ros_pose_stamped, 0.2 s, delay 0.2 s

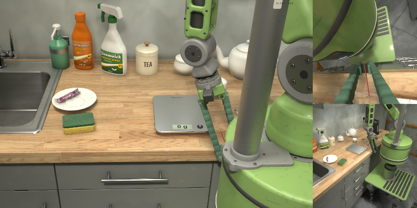R 256 98 11, -17 -33 -93, -1 94 -33, 19. Camera -600 359 707, 85 -5 -53, -4 -100 2
pose: {position: {x: 0.2562, y: 0.0977, z: 0.0107}, orientation: {x: -0.008, y: -0.982, z: 0.166, w: 0.087}}
gripper: {position: 0.0187}

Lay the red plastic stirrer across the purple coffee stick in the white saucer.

pose: {position: {x: 0.2562, y: 0.0977, z: 0.0107}, orientation: {x: -0.007, y: -0.982, z: 0.166, w: 0.086}}
gripper: {position: 0.0008}
